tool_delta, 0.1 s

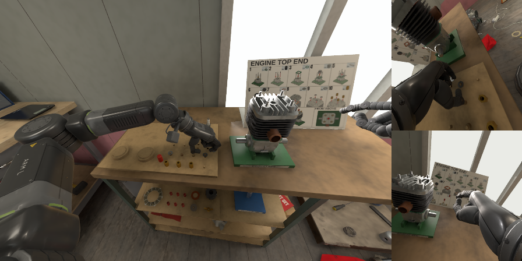R 359 231 232, -32 82 47, 30 -38 87, 0, tips 33 78 94, 29 110 121, 5 40 64, -10 38 59, -22 37 55. L 5 380 328, 0 100 0, -100 0 -9, 17, tips 17 -25 107, 17 -69 108, 6 -43 74, -10 -41 66, -21 -39 60. Base. Head 25 30. Camera 410, -5 64 77, 100 8 0

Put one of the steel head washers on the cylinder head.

R500500500t500501500i500500500m500500500r500499500l500500500 L502500514500500500500t500500499i500500501m500500500r500500500l500500500 B500500500
